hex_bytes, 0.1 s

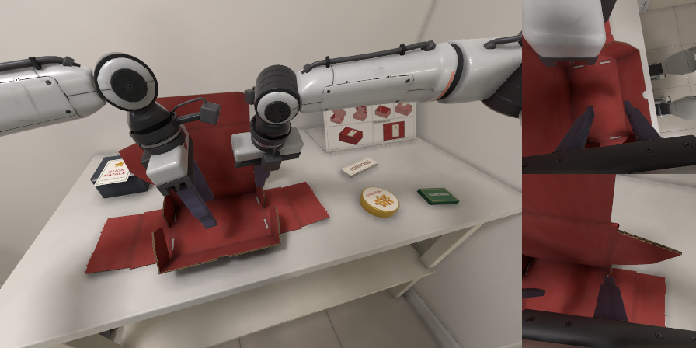R -3 328 377, -10 93 36, 97 0 26, 0. L -112 316 277, 21 98 6, 26 0 -97, 64. Base. Head -16 39. Camera 411, 0 63 78, 100 0 0

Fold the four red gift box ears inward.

800800800800800800FFF70187179F7F676D7FF806800800800800800
